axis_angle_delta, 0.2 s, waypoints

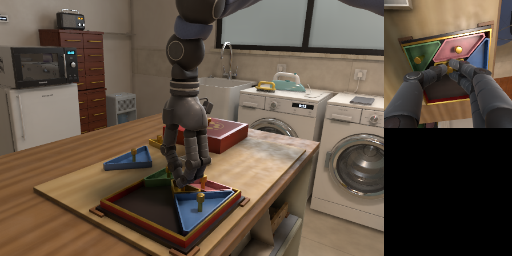R 705 66 71, -1 1 -100, -95 31 1, 2, tips 0 -13 177, 15 11 178, -15 14 179. Camera 398 580 352, 47 -84 -28, -87 -49 3

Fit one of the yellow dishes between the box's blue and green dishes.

position: -0.1 -0.1 -0.4; gripper: 0.3; thumb: 0.0 -0.1 0.0; index: 0.0 0.1 0.0; middle: 0.0 0.1 0.0
